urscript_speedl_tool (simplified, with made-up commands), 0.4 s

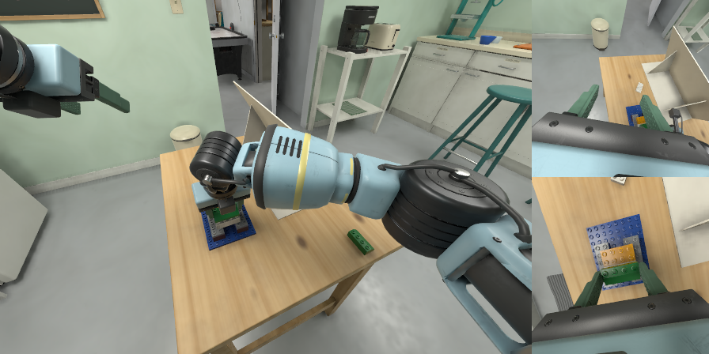R -103 395 319, -12 95 28, 92 0 38, 63. L -286 135 331, -3 67 74, 100 -1 5, 74. Base. Camera 478, 0 67 74, 100 0 0

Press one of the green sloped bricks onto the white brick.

right: speedl(in_tool([-0.005, -0.001, 0.018, 0.00, 0.00, 0.00]), a=5)
right: rq_move(131)
left: speedl(in_tool([0.000, 0.000, 0.000, 0.00, 0.00, 0.00]), a=5)
left: rq_move(84)
set_base([0.000, 0.000, 0.000])
